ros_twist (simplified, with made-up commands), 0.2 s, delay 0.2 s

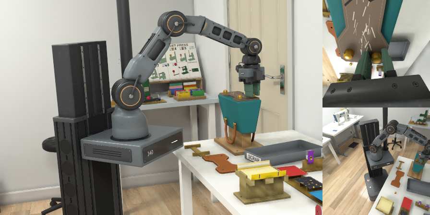R 407 378 242, 1 0 -100, 44 90 1, 25. Base. Camera 1114 -1376 543, -54 82 -18, 84 54 -6

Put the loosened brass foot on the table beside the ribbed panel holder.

twist: {linear: {x: 0.000, y: -0.001, z: 0.002}, angular: {x: 0.06, y: -0.02, z: -2.27}}
gripper: {position: 0.025}
cmd_vel: {linear: {x: 0.000, y: 0.000}, angular: {z: 0.00}}
